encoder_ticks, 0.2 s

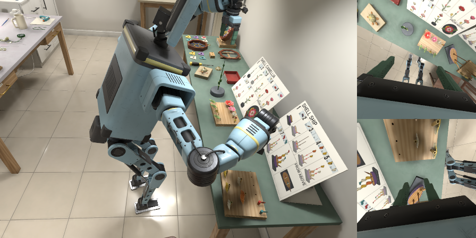R joints 3 85 29 116 98 -91 128, 380 -451 167, 5 19 -98, -97 22 0, 38. L joints 144 15 -80 69 -69 115 -119, 504 81 443, 0 0 -100, 0 -100 0, 110. Torso joints 417. Base. Camera -170 -936 890, 30 69 -66, 94 -33 8
2086,3020,2382,3367,3162,1010,3499,38,3688,2217,1138,2832,1268,3353,698,110,417,0,0,2048

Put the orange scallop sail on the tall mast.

2063,2867,2488,3317,3112,909,3417,38,3688,2217,1138,2833,1268,3353,699,110,417,0,0,2048
